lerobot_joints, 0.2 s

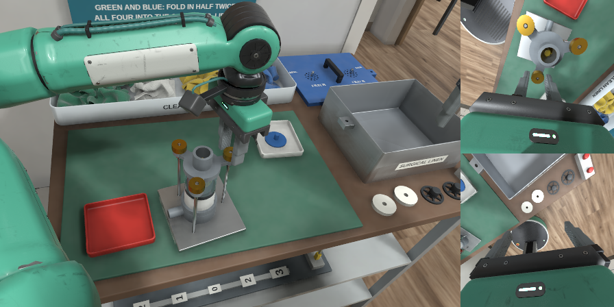R joints 107 44 -87 100 -75 102 -122, 570 -221 259, 0 0 -100, 0 -100 0, 110. L joints 96 49 -83 119 99 -98 21, 485 193 178, 0 -1 -100, 77 64 -1, 32. Torso joints 590. Base. Camera 77 190 591, 70 1 -72, 13 -98 12
{"right_j1.pos": 106.9, "right_j2.pos": 44.3, "right_j3.pos": -87.2, "right_j4.pos": 100.2, "right_j5.pos": -75.4, "right_j6.pos": 102.0, "right_j7.pos": -122.3, "right_grip.pos": 100, "left_j1.pos": 96.0, "left_j2.pos": 48.6, "left_j3.pos": -82.6, "left_j4.pos": 119.4, "left_j5.pos": 99.4, "left_j6.pos": -97.7, "left_j7.pos": 21.4, "left_grip.pos": 29, "t1.pos": 589.8, "forward.pos": 0.0, "left.pos": 0.0, "turn_left.pos": 0.0}

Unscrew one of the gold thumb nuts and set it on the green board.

{"right_j1.pos": 106.9, "right_j2.pos": 44.3, "right_j3.pos": -87.2, "right_j4.pos": 100.2, "right_j5.pos": -75.4, "right_j6.pos": 102.0, "right_j7.pos": -122.3, "right_grip.pos": 100, "left_j1.pos": 95.3, "left_j2.pos": 48.3, "left_j3.pos": -81.9, "left_j4.pos": 119.2, "left_j5.pos": 99.2, "left_j6.pos": -98.4, "left_j7.pos": -6.4, "left_grip.pos": 29, "t1.pos": 589.6, "forward.pos": 0.0, "left.pos": 0.2, "turn_left.pos": 0.0}
